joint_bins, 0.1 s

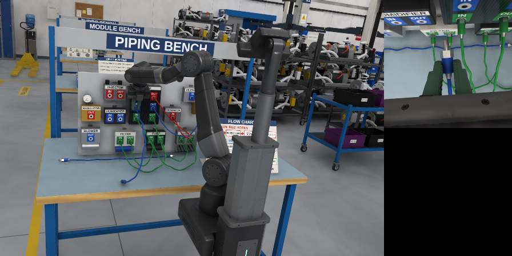R joints -35 30 69 -15 61 37, 615 250 316, 41 1 -91, 5 -100 1, 15. Torso joints 489. Base. Camera -1044 588 753, 89 -35 -30, -34 -94 11

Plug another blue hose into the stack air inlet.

133 133 124 129 128 126 1 128 128 128 128
